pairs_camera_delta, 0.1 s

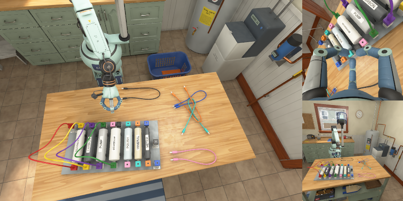R -218 59 799, -1 92 40, -29 -39 87, 20, tips 0 -18 132, 16 9 132, -16 9 133. Base. Camera 937, 4 -44 -90

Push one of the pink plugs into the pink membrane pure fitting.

position x=-3 y=+8 z=+17 rotation rx=+1.3 ry=+9.1 rz=+2.2 grip=-1 thumb thumb_x=+0 thumb_y=-1 thumb_z=+0 index index_x=+0 index_y=+0 index_z=+0 middle middle_x=+0 middle_y=+1 middle_z=+0 | base forward=+0 left=+0 turn_left=+0.0
